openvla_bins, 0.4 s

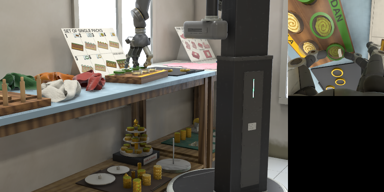R -15 -166 2241, 3 99 14, -62 -9 78, 49, tips 0 -39 161, 30 100 174, 0 34 161, -30 100 174. Base. Camera 277, -1 -99 -17

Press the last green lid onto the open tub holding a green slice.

128 139 130 127 128 127 58 128 128 128 128 128 128 128 128 128 128 128 128 128 128 128
